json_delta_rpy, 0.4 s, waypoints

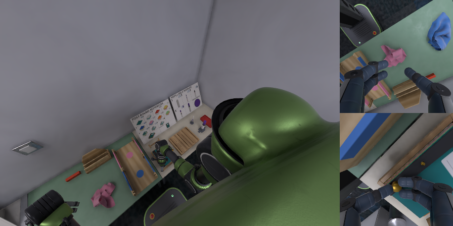R 349 -177 804, 1 -1 -100, 78 -62 1, 8, tips 0 -14 129, 12 11 130, -12 11 130. L 402 342 1085, 0 0 -100, 57 82 0, 32, tips 0 25 145, 12 -24 147, -12 -24 147. Base. Head -39 50. Camera 92 -48 1814, 50 -40 -77, -62 -78 0

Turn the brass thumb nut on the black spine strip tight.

{"right": {"position": {"x": 1.5, "y": 1.1, "z": 1.5}, "rotation": {"roll": 0.6, "pitch": 0.1, "yaw": -67.3}, "grip": 0.00, "thumb": {"thumb_x": 0.0, "thumb_y": 4.7, "thumb_z": -1.9}, "index": {"index_x": 0.0, "index_y": -3.9, "index_z": -2.3}, "middle": {"middle_x": 0.0, "middle_y": -4.3, "middle_z": -2.6}}, "left": {"position": {"x": 0.0, "y": -0.3, "z": 0.1}, "thumb": {"thumb_x": 0.0, "thumb_y": 0.1, "thumb_z": 0.0}, "index": {"index_x": 0.0, "index_y": 0.1, "index_z": 0.1}, "middle": {"middle_x": 0.0, "middle_y": 0.1, "middle_z": 0.1}}, "base": {"forward": 0.1, "left": 0.1, "turn_left": 0.0}}
